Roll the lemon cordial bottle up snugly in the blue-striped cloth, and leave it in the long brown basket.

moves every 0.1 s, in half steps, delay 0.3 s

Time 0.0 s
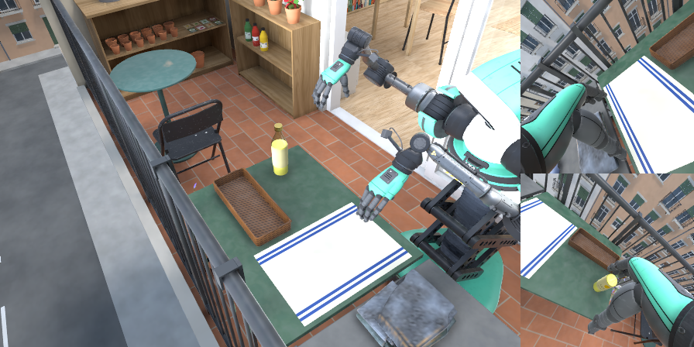C542 R548680546500600501412500452096t515488623i521606624m504606625r487607622l472604602e603690608 L566704437500600500587500550096t515512623i521394624m504394625r487393622l472396602e652689405

hold
R502492501 L502492501e499508502
R503476502499500502500e495488497 L503474502499500502500e492508512
R506458502e494474494 L503456502e492498519
R506448502e491466489 L503444502e492490526
R505446503e491462489 L504446501e494486527
R500454500e496462492 L502454501e498480525
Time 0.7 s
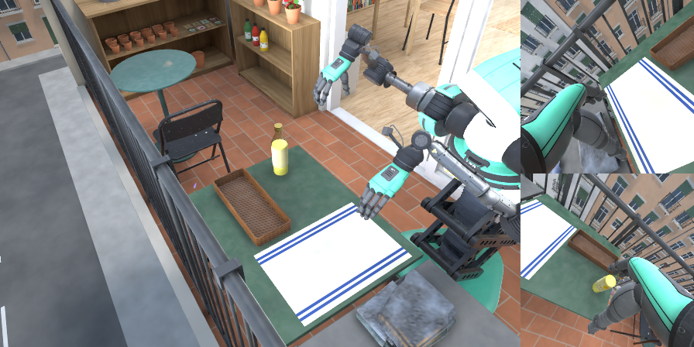C542 R548677546500600500412500452096t515488623i521606624m504606625r487607622l472604602e603689608 L566700437499600499587501550096t515512623i521394624m504394625r487393622l472396602e652690406

R498460499e499464494 L498464499e500478522
R497466498e497468493 L498466499e501480520
R497468498e496472492 L498468499e499484523
R497472498e496474492 L497474498500500500500e501488524
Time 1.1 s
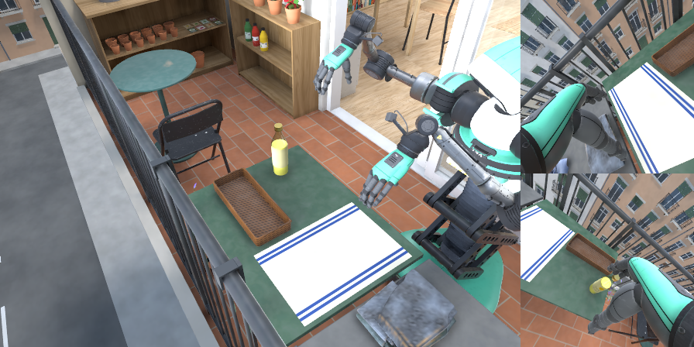C542 R549666546499600500412500452096t515488623i521606624m504606625r487607622l472604602e601681606 L566689438499600499587501550096t515512623i521394624m504394625r487393622l472396602e650686412

R497486498501500498500e496486492 Le499500523
Re496500495 L498500499501500498500
R498504499
L498502499500500500500
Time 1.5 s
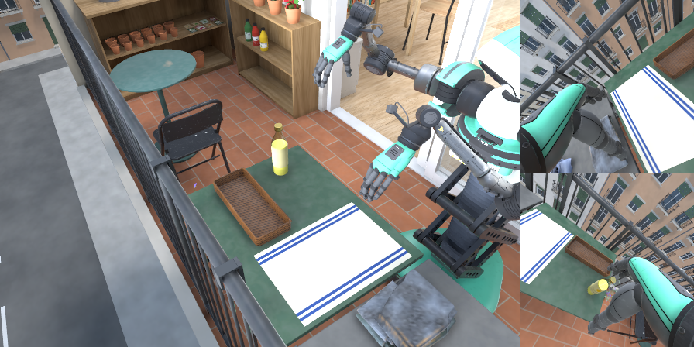C542 R548659546500600500412500452096t515488623i521606624m504606625r487607622l472604602e601675604 L566683437499600499587501550096t515512623i521394624m504394625r487393622l472396602e650682417

hold
hold
B502499500
B508496501
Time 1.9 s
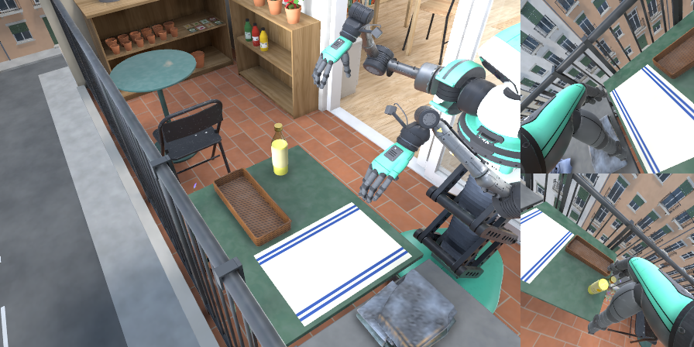C542 R548660546500600501412501452096t515488623i521606624m504606625r487607622l472604602e600675603 L565684437500600500587500549096t515512623i521394624m504394625r487393622l472396602e650683418

B515491503
B523487504
B529484505
B533482506
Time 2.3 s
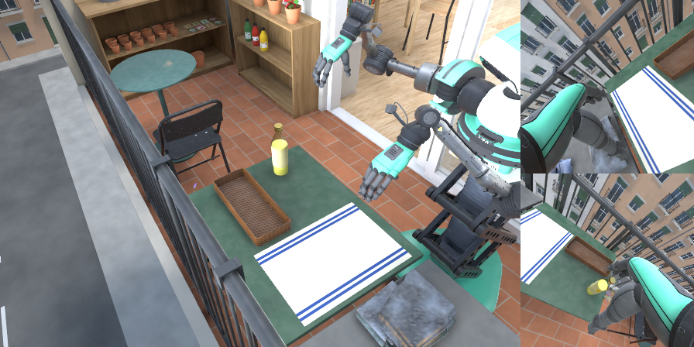C542 R547659546500600501413500451096t515488623i521606624m504606625r487607622l472604602e598675603 L564683437499600500587501550096t515512623i521394624m504394625r487393622l472396602e649683418

B535481506
B536481506
B535481506
B531483505
